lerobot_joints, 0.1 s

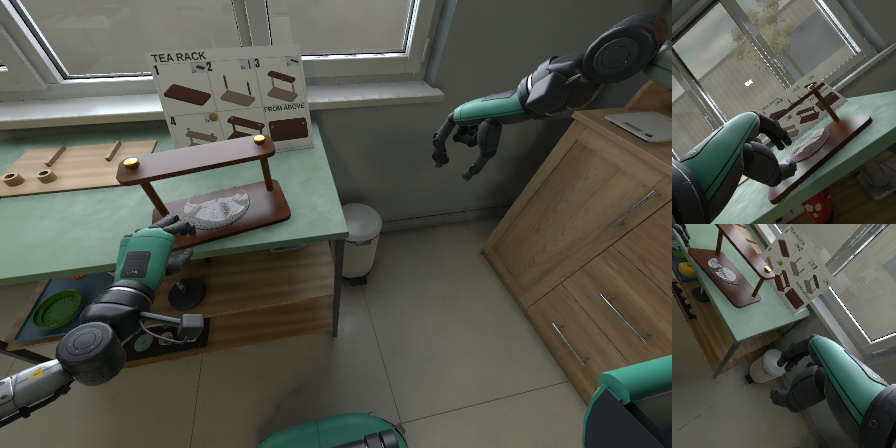R joints 118 87 -101 119 93 -61 4, 464 -300 229, 1 0 -100, 88 48 1, 35, tips 14 22 125, 24 71 126, 6 71 126, -10 40 66, -21 39 59. L joints 26 72 -59 130 -44 -49 105, 489 191 94, 72 -11 -69, -68 11 -72, 24, tips 15 -27 124, 23 -66 126, 7 -66 125, -10 -40 66, -22 -39 60. Torso joints 245. Base. Head -11 41. Camera 135 -17 495, 65 -15 -75, -20 -98 2
{"right_j1.pos": 118.5, "right_j2.pos": 87.1, "right_j3.pos": -101.4, "right_j4.pos": 119.0, "right_j5.pos": 93.2, "right_j6.pos": -60.9, "right_j7.pos": 3.8, "right_grip.pos": 36, "right_thumb_x.pos": 14.4, "right_thumb_y.pos": 21.8, "right_thumb_z.pos": 124.8, "right_index_x.pos": 23.6, "right_index_y.pos": 71.3, "right_index_z.pos": 125.8, "right_middle_x.pos": 6.0, "right_middle_y.pos": 71.5, "right_middle_z.pos": 125.5, "right_ring_x.pos": -10.2, "right_ring_y.pos": 39.9, "right_ring_z.pos": 66.0, "right_little_x.pos": -21.2, "right_little_y.pos": 39.5, "right_little_z.pos": 59.1, "left_j1.pos": 25.7, "left_j2.pos": 71.7, "left_j3.pos": -58.6, "left_j4.pos": 130.3, "left_j5.pos": -44.5, "left_j6.pos": -49.2, "left_j7.pos": 104.5, "left_grip.pos": 25, "left_thumb_x.pos": 15.2, "left_thumb_y.pos": -26.9, "left_thumb_z.pos": 124.4, "left_index_x.pos": 23.4, "left_index_y.pos": -65.8, "left_index_z.pos": 125.5, "left_middle_x.pos": 6.7, "left_middle_y.pos": -66.0, "left_middle_z.pos": 125.0, "left_ring_x.pos": -10.1, "left_ring_y.pos": -40.0, "left_ring_z.pos": 65.9, "left_little_x.pos": -21.6, "left_little_y.pos": -38.6, "left_little_z.pos": 59.6, "t1.pos": 245.1, "forward.pos": 0.0, "left.pos": 0.0, "turn_left.pos": 0.0, "pan.pos": -11.5, "tilt.pos": 41.3}

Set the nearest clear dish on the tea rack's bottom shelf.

{"right_j1.pos": 118.5, "right_j2.pos": 87.1, "right_j3.pos": -101.4, "right_j4.pos": 118.9, "right_j5.pos": 93.2, "right_j6.pos": -60.9, "right_j7.pos": 3.8, "right_grip.pos": 36, "right_thumb_x.pos": 14.3, "right_thumb_y.pos": 21.1, "right_thumb_z.pos": 124.3, "right_index_x.pos": 24.1, "right_index_y.pos": 71.4, "right_index_z.pos": 125.8, "right_middle_x.pos": 6.1, "right_middle_y.pos": 71.4, "right_middle_z.pos": 125.7, "right_ring_x.pos": -10.3, "right_ring_y.pos": 39.8, "right_ring_z.pos": 66.0, "right_little_x.pos": -21.5, "right_little_y.pos": 39.5, "right_little_z.pos": 58.4, "left_j1.pos": 24.5, "left_j2.pos": 75.1, "left_j3.pos": -58.1, "left_j4.pos": 134.3, "left_j5.pos": -44.0, "left_j6.pos": -50.8, "left_j7.pos": 105.1, "left_grip.pos": 25, "left_thumb_x.pos": 15.2, "left_thumb_y.pos": -26.1, "left_thumb_z.pos": 124.2, "left_index_x.pos": 23.5, "left_index_y.pos": -65.9, "left_index_z.pos": 125.5, "left_middle_x.pos": 6.4, "left_middle_y.pos": -65.9, "left_middle_z.pos": 124.5, "left_ring_x.pos": -10.2, "left_ring_y.pos": -40.3, "left_ring_z.pos": 65.4, "left_little_x.pos": -21.4, "left_little_y.pos": -38.6, "left_little_z.pos": 59.6, "t1.pos": 245.1, "forward.pos": 0.0, "left.pos": 0.0, "turn_left.pos": 0.0, "pan.pos": -11.5, "tilt.pos": 41.3}
